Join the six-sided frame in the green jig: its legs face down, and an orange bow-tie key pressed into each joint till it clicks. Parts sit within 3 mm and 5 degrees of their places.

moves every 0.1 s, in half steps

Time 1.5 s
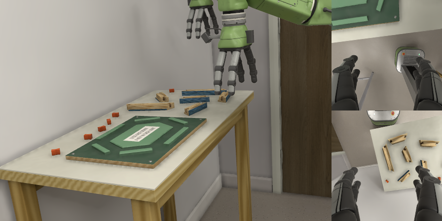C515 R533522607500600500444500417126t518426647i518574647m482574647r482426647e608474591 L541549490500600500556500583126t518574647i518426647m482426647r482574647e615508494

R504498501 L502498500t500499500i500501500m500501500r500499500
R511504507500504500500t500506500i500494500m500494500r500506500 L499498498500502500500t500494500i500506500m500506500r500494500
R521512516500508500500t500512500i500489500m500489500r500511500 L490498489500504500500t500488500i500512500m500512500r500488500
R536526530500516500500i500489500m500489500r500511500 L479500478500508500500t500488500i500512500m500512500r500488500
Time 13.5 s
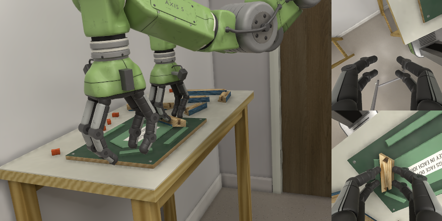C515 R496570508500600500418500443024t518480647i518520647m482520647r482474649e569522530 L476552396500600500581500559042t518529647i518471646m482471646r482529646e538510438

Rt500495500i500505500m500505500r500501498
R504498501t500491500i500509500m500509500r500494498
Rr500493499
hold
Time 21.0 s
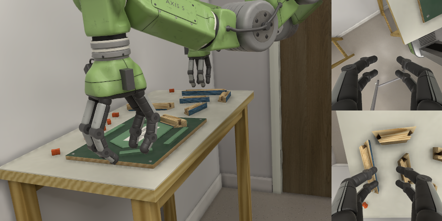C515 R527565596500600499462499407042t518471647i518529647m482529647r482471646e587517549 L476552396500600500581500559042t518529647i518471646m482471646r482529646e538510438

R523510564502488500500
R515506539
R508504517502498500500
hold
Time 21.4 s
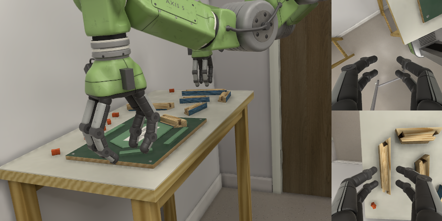C515 R530567605499600499468499405042t518471647i518529647m482529647r482471646e585517553 L477551396500600500581500559042t518529647i518471646m482471646r482529646e538510438

R502498500
hold
hold
hold
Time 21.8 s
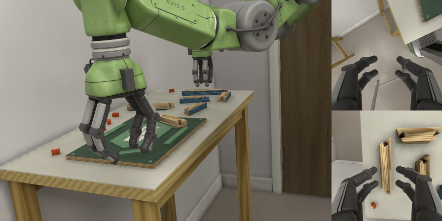C515 R530567605500600500468500405042t518471647i518529647m482529647r482471646e585517553 L477552396500600500581500559042t518529647i518471646m482471646r482529646e538510438

R502506500e498512501
R502512500e498514501
R502518500
R502520500t500504500i500497500m500497500r500503500
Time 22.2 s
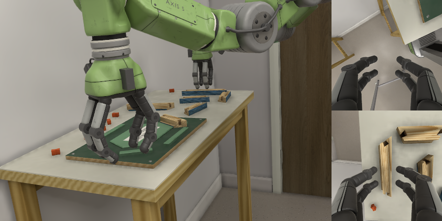C515 R530570605500600500468499405041t518471647i518529647m482529647r482471646e585519553 L476551396500600500581500559042t518529647i518471646m482471646r482529646e538510438

R504524501t500506500i500494500m500495500r500505500
R504520501t500506500
R502514499t500506500i500494500m500495500r500505500
R502508500i500495500m500495500r500505500
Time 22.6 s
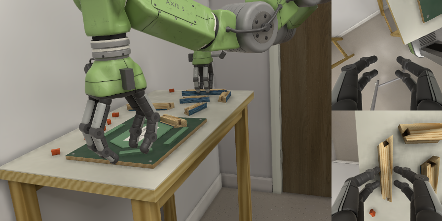C515 R530574605500600500468500405028t518479647i518523647m482523647r482477646e586521552 L477551396500600500581500559042t518529647i518471646m482471646r482529646e538510438

Rt500502500i500498500m500499500r500501500
Rt500505498i500493498m500493498r500506498
Rt500508497i500489496m500490497r500509497
Ri500490497
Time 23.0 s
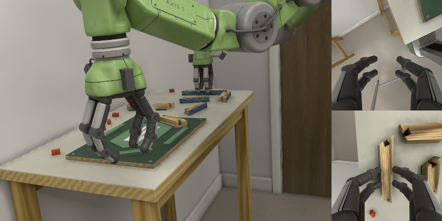C515 R531574605500600500468500405023t518481646i518520646m482520646r482480646e586521552 L476552396500600500581500559042t518529647i518471646m482471646r482529646e538510438

R502496500m500493498
R502484500
R502470499
R500458494500498498500
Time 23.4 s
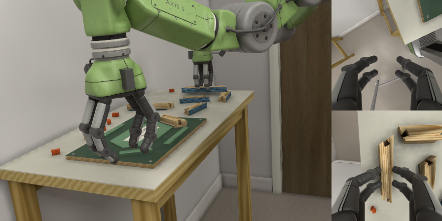C515 R531570605499600500468500405023t518481646i518520646m482520646r482480646e586520552 L476551396500600500581500559042t518529647i518471646m482471646r482529646e538510438

R496454483500494500500
R491462456500484500500
R483476430500476500500
R476488407500470500500
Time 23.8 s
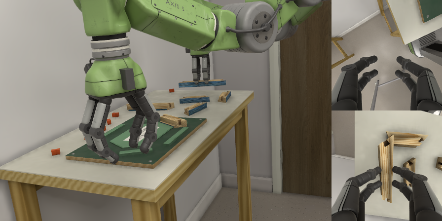C515 R527563594500600501480500402023t518481646i518520646m482520646r482480645e587517549 L477551396500600500581500559042t518529647i518471646m482471646r482529646e538510438

R471494396498466500500
R470498391498462500500
R471500389498462500500
R471500389498462501500
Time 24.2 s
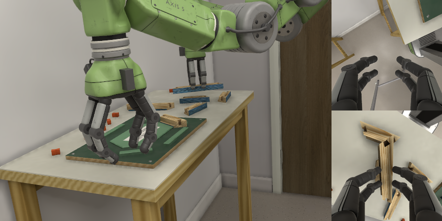C515 R521563571501600501507500400023t518481646i518520646m482520646r482481645e590518543 L476552396500600500581500559042t518529647i518471646m482471646r482529646e538510438

R471500389498462501500
R471500387498464501500
R469500387498464500500
R469500389498462500500
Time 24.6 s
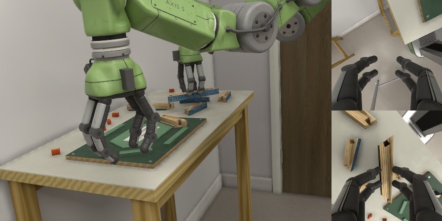C515 R515563550501600501530500405023t518481646i518520646m482520646r482481645e589518541 L476552396500600500581500559042t518529647i518471646m482471646r482529646e538510438

R469498389498462501500e476494488
R471498389498462501500e471494484
R471498389498462501500e464496480
R469500389498462501500e459496475
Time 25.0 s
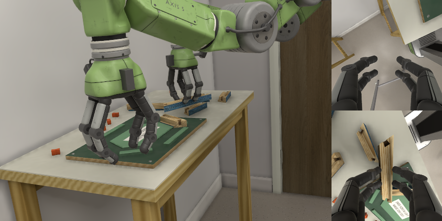C515 R508563524500600501558500418023t518481646i518520646m482520646r482481645e583517537 L476552396500600500581500559042t518529647i518471646m482471646r482529646e538510438

R469498389498464501500
R469498389498464501500
R471498389498462501500
R470500391498462501500
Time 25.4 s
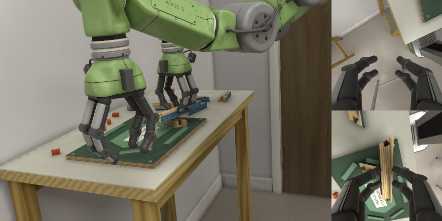C515 R502563503500600501575500434023t518481646i518520646m482520646r482481645e573515530 L476552396500600500581500559042t518529647i518471646m482471646r482529646e538510438

R472502394498464501500
R474504407498468501500
R478506424500474502500
R486508451498484501500
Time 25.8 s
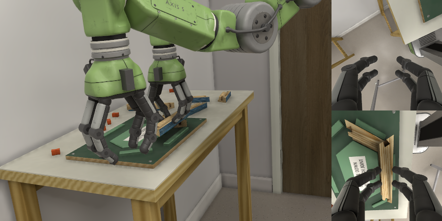C515 R496565482500600501589500455023t518481646i518520646m482520646r482481645e564512520 L476552396500600500581500559042t518529647i518471646m482471646r482529646e538510438

R494506476498492501500
R498502493
hold
hold
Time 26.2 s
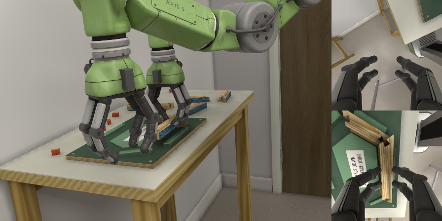C515 R495565480500600500590500457023t518481646i518520646m482520646r482481645e562512518 L476552396500600500581500559042t518529647i518471646m482471646r482529646e538510438

R502500500
hold
hold
hold
hold
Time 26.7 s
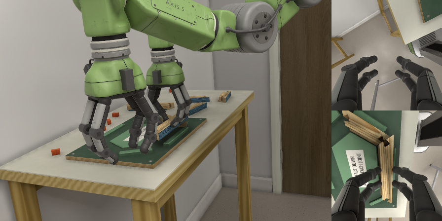C515 R495566480500600500590500457023t518481646i518520646m482520646r482481645e562512519 L476552396500600500581500559042t518529647i518471646m482471646r482529646e538510438

R501500502500498500500
R500504502
R500508502
R499510504
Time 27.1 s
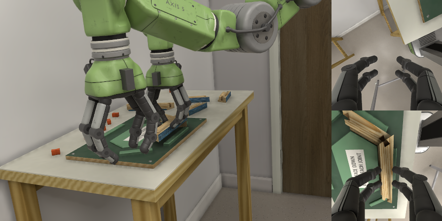C515 R495567480500600500591500458023t518481646i518520646m482520646r482481645e562512518 L476552396500600500581500559042t518529647i518471646m482471646r482529646e538510438

R499510504
R500510502
R501510502
R504510501
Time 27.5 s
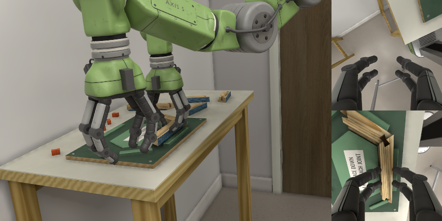C515 R494569481500600500590500457023t518481646i518520646m482520646r482481645e562513519 L476552396500600500581500559042t518529647i518471646m482471646r482529646e538510438

R502510500
R502508500t500504499i500493498m500495499r500505499
Rt500501500i500498500m500498500r500502500
R502500500t500499500i500501500m500501500r500499500
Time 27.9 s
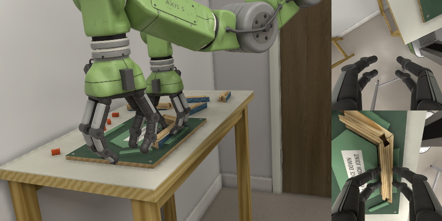C515 R494571481500600500591500458024t518480647i518520647m482520646r482480646e562513519 L476552396500600500581500559042t518529647i518471646m482471646r482529646e538510438

R502500500t500499500i500501500m500501500r500499500
Rt500498500i500502500m500502500r500498500
Rt500498500i500503500m500503500r500497500
Rt500494500i500506500m500506500r500494500
Rt500493500i500506500m500506500r500494500
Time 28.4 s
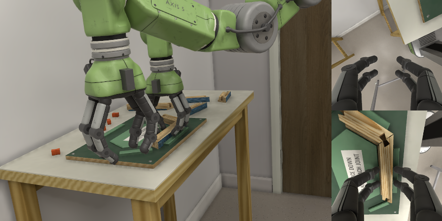C515 R494571481500600500591500457033t518476647i518525647m482525646r482475646e562513519 L476552396500600500581500559042t518529647i518471646m482471646r482529646e538510438

Ri500505500m500505500
Rr500497500
R504492501m500502500
R504482501
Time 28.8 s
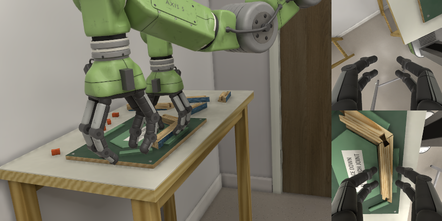C515 R494570481500600500591500458041t518472647i518529647m482528646r482472646e562513519 L476552396500600500581500559042t518529647i518471646m482471646r482529646e538510438

R503474505
R506468510
R513472530500502500500
R520478557500506500500
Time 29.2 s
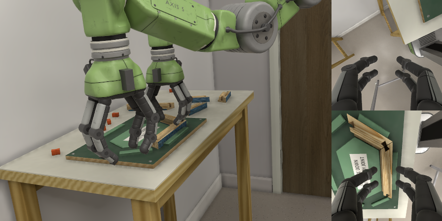C515 R496565485500600500590500456041t518472647i518529647m482529646r482472646e563512520 L476552396500600500581500559042t518529647i518471646m482471646r482529646e538510438

R530488582500508500500
R536494600500510500500
R538498609500512498500
R538500611500512498500
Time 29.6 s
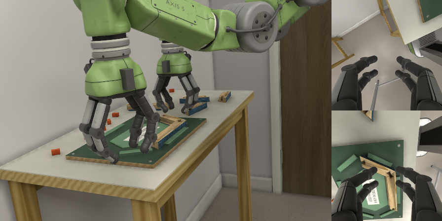C515 R502563503500600499587500451041t518472647i518529647m482529646r482472646e573515530 L477552396500600500581500559042t518529647i518471646m482471646r482529646e538510438

R538500609502512499500
R540502611502512500500
R540504611502512500500
R540508611502512499500
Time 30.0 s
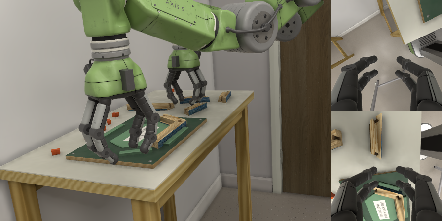C515 R510564529499600499582500442041t518472647i518529647m482529646r482472646e585517537 L476552396500600500581500559042t518529647i518471646m482471646r482529646e538510438

R536510602502510499500
R532514591500510498500
R524512568
R516508543502504500500
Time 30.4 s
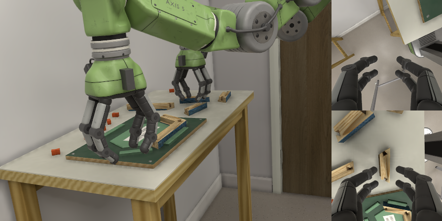C515 R516566545500600499578499438041t518472647i518529647m482529646r482472646e591517540 L476552396500600500581500559042t518529647i518471646m482471646r482529646e538510438

R509504521
hold
hold
hold
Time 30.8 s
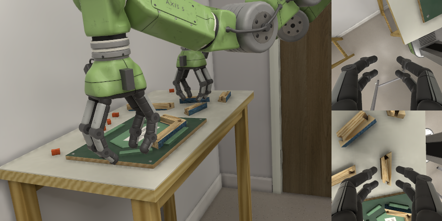C515 R516567547500600500578500437041t518472647i518529647m482529646r482472646e592518540 L476552396500600500581500559042t518529647i518471646m482471647r482529646e538510438

R503506503e500492500 Le500502500
R505514505
R505520505500502500500
R503524503t500503500i500497500m500498500r500502501
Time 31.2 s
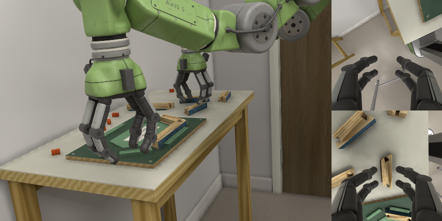C515 R517570548500600500578500437041t518472647i518529647m482529646r482472646e593517540 L476552396500600500581500559042t518529647i518471646m482471646r482529646e538511438

R503524503t500505500i500495500m500495500r500507501
R501520502t500505500i500495500r500504500
R502514500t500505500i500495500m500495500r500505500
R502508499t500505500i500495500m500495500r500505500
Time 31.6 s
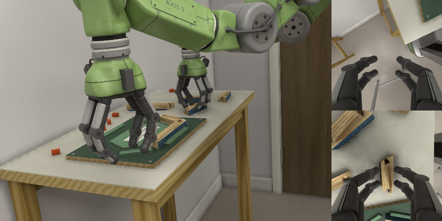C515 R516574548500600500577500437029t518478647i518523647m482524646r482477647e593519540 L476552396500600500581500559042t518529647i518471646m482471646r482529646e538511438

R504504501
Rt500503499i500495499m500496499r500504499
Rt500507498i500490497m500491498r500509497
Rt500507497i500489496m500490497r500510496
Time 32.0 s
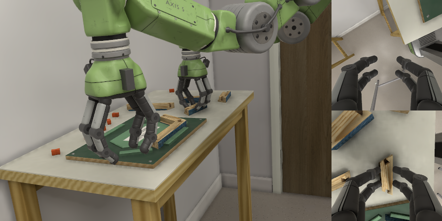C515 R517574548500600500577500437023t518481646i518520646m482520646r482481646e593519540 L476552396500600500581500559042t518529647i518471646m482471646r482529646e538511438

R502496500t500506498i500491497m500492498r500508497
R502484500m500494498r500507498
R502468499i500492498r500506498
R500458494500502500500
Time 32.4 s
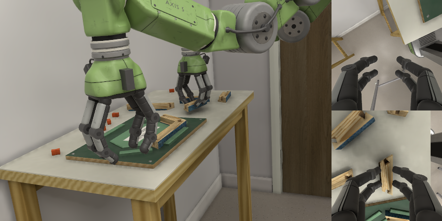C515 R517571548500600500577500437023t518481646i518520646m482520646r482481646e593518540 L476552396500600500581500559042t518529647i518471646m482471646r482529646e538511438

R494454484500504500500m500493498
R483462461500510500500
R471476437500518500500
R460488415500524500500
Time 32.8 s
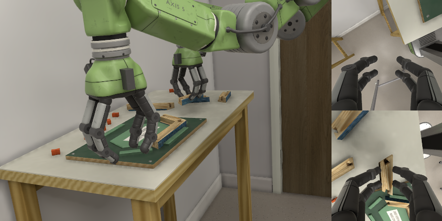C515 R512564538500600500571500430023t518481646i518520646m482520646r482481646e589516540 L477551396500600500581500559042t518529647i518471646m482471646r482529646e538511438

R453496401500526500500
R452498397498526500500
R452498397498528500500
R452498397498528501500
